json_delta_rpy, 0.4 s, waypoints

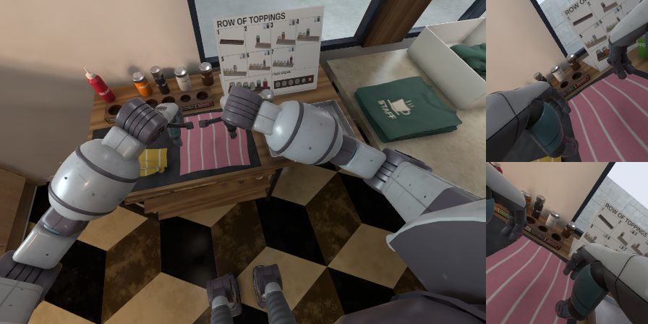R 610 -67 840, 2 -1 -100, 100 -5 2, 59, tips 22 18 153, 33 97 154, 9 97 154. L 623 125 837, 2 0 -100, -100 4 -2, 58, tips 22 -18 153, 34 -97 155, 9 -97 155. Base. Camera 177 -15 1421, 43 -9 -90, -21 -98 0

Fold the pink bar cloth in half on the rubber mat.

{"right": {"position": {"x": 0.2, "y": -17.2, "z": -0.4}, "rotation": {"roll": -0.2, "pitch": 0.6, "yaw": -0.3}, "thumb": {"thumb_x": -0.1, "thumb_y": -0.5, "thumb_z": 0.0}, "index": {"index_x": 0.0, "index_y": 0.1, "index_z": 0.0}, "middle": {"middle_x": 0.0, "middle_y": 0.1, "middle_z": 0.0}}, "left": {"position": {"x": 0.4, "y": -17.1, "z": 0.2}, "rotation": {"roll": 0.1, "pitch": 0.4, "yaw": -0.4}, "thumb": {"thumb_x": -0.1, "thumb_y": 0.1, "thumb_z": 0.0}, "index": {"index_x": 0.0, "index_y": -0.1, "index_z": 0.0}}}
